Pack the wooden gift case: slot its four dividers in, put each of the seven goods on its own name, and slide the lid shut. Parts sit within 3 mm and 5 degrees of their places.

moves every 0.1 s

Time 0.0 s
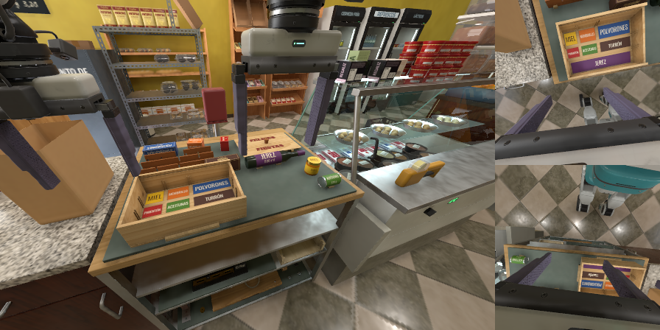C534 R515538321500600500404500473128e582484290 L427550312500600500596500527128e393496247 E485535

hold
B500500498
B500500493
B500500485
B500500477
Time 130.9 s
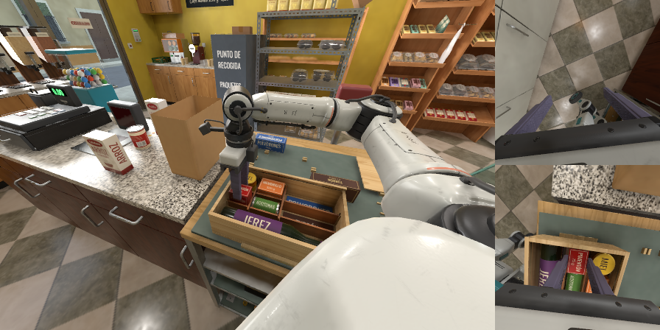C537 R495595339500600500534500594046e570536339 L388596182500600500482500598128e421552119 E460538

R500511500500500500510
R500506500500500500503
hold
hold
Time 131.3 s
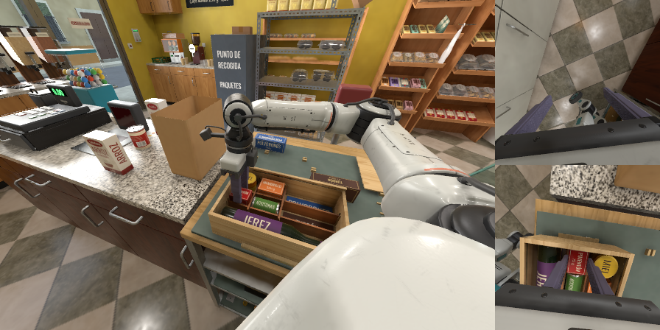C537 R495598339500600500534500594046e570537339 L388596182500600500482500598128e421552119 E460538

hold
hold
hold
hold
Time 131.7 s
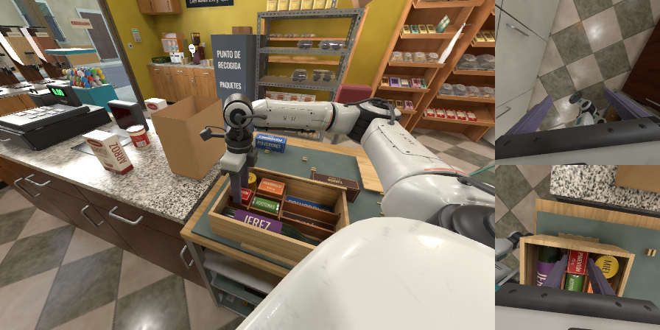C537 R495598339500600500534500594049e570537339 L388596182500600500482500598128e421552119 E460538

R499491500
R500481500
R501468500
R507460500500500500540
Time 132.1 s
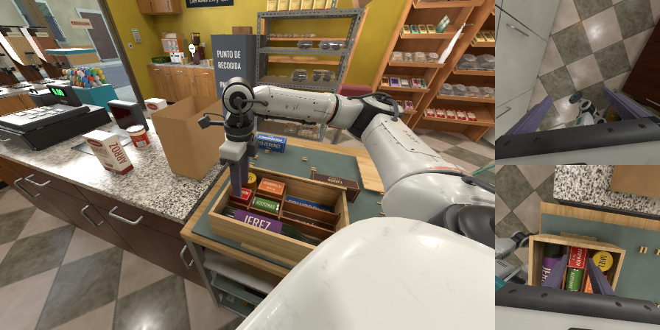C537 R496588339500600500534500594049e569535339 L388596182500600500482500598128e421552119 E460538

R524468502500500500540
R543482505500500499540
R553493507500500499531
R554498507
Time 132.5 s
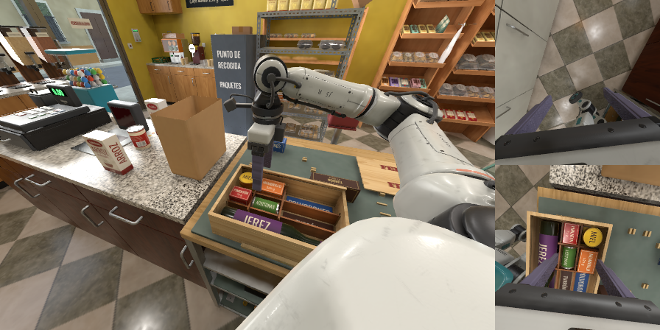C537 R511581341500600500534500594094e583533334 L388596182500600500482500598128e421552119 E460538

R554500506
R555500506
R555500507
R555501507
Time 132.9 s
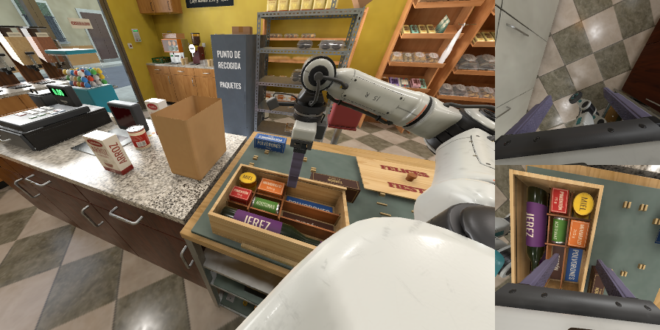C537 R535581344500600500534500594094e603536321 L388596182500600500482500598128e421552119 E460538

R554500507
R554500506
R555500506
R555500507
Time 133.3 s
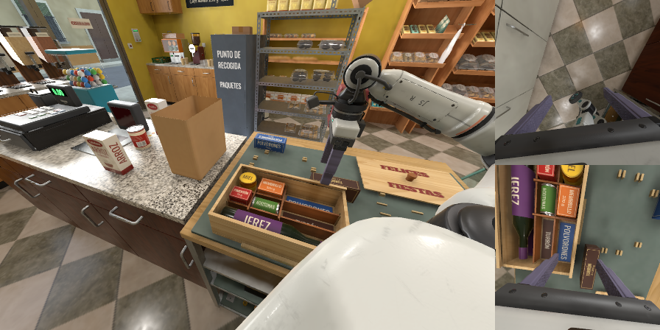C537 R559581347500600500534500594094e616537304 L388596182500600500482500598128e421552119 E460538

R554500507
R554501507e515490466
R555500507e513479466 Le501500499
R555500506e509474469
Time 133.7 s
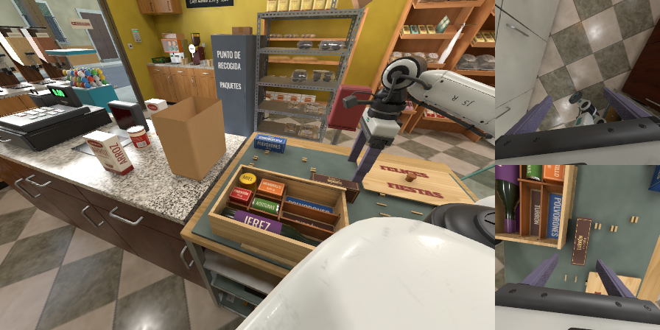C537 R586581350500600499534500594094e623533289 L388596182500600500482500598128e421552119 E460538

R554499507e505480477
R554499508
R554500507
R555501506
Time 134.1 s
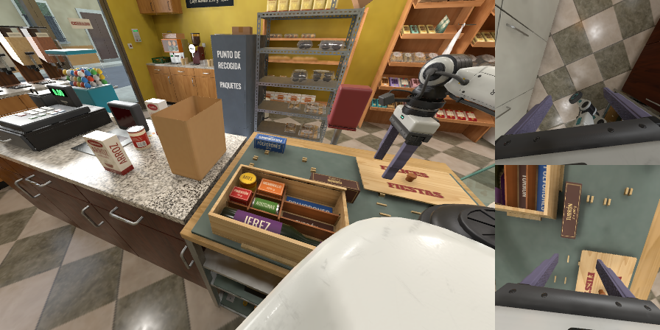C537 R610581353500600499534501594094e625528281 L388596182500600500482500598128e421552119 E460538

R555500506
R555500507
R554501507e498501508
R551501507e497502511
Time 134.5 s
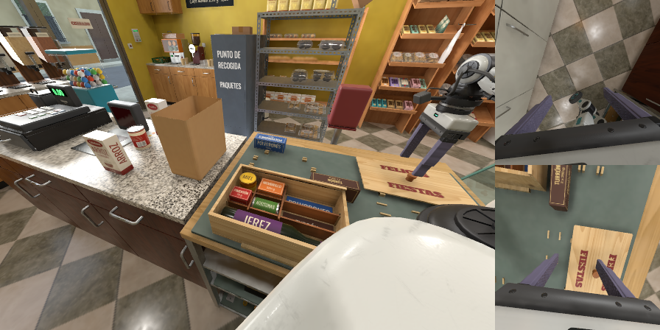C537 R634581356500600499534501594094e624526282 L388596182500600500482500598128e421552119 E460538

R542500506e497502512
R529500504
R515501502
hold
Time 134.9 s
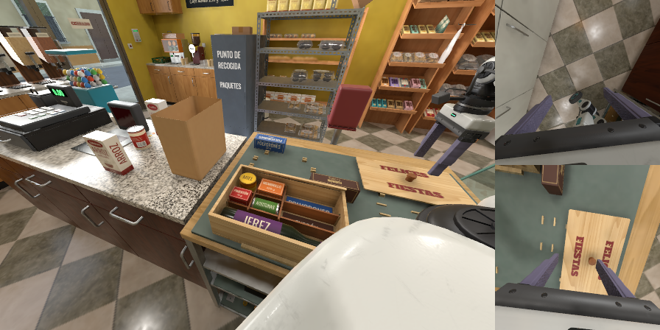C537 R645581357500600500534500594094e623527287 L388596182500600500482500598128e421552119 E460538

hold
hold
B500500501
B500500509
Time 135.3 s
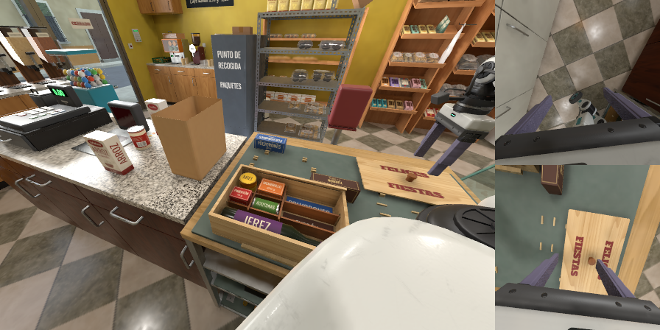C537 R645581357501600500534500594094e624527286 L388596182500600500482500598128e421552119 E460538

B500500524
R499500502 B500500541
R498500502 L500500499 B500500554
B500500563
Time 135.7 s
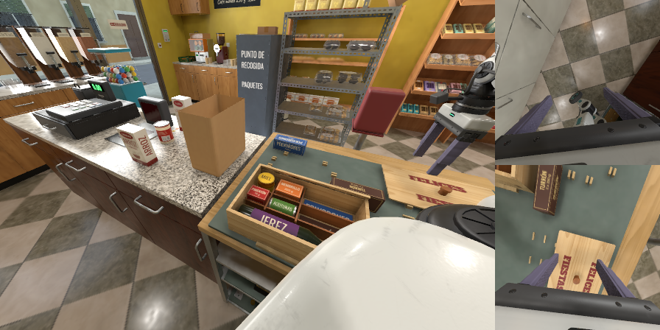C537 R645581358501600500534500594094e625527284 L388596182500600500482500598128e419552121 E460538

R499499500 B500500567
B500500565
B500500559
B500500548
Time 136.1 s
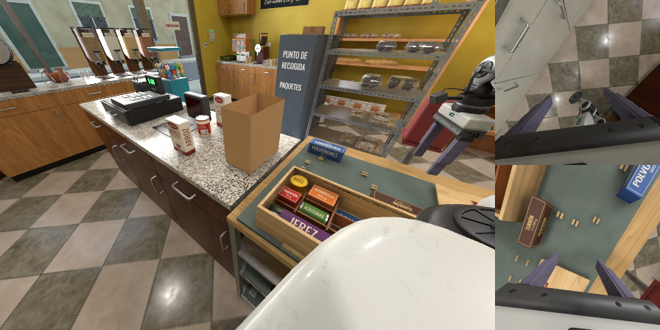C537 R645581358501600500534500594094e625527285 L388596182500600500482500598128e420553121 E460538

B500500533
R501500499 B500500516
L500500501 B506500510
R502501499 B519500519
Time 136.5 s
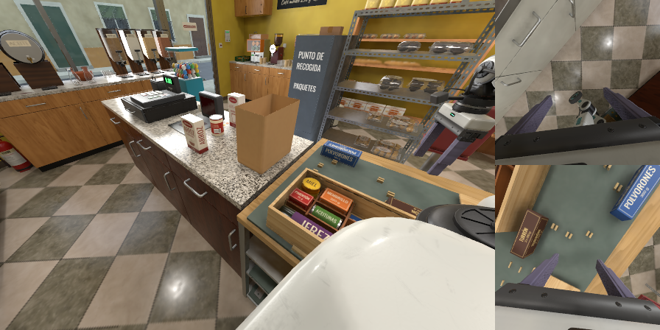C537 R645581358501600500534500594094e624527286 L388596182500600501482499598128e421553119 E460538

R499501502 L499501501 B535501535
B547502548
R497499503 B552503553
L500500499 B549502551
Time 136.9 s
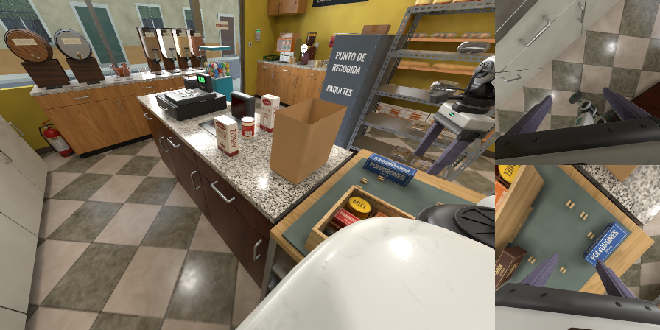C537 R645581358501600500534500594094e623527287 L388596182500600500482500598128e422552119 E460538

R500500499 B540501541
L501500499 B525501526
R503500497
L501499499
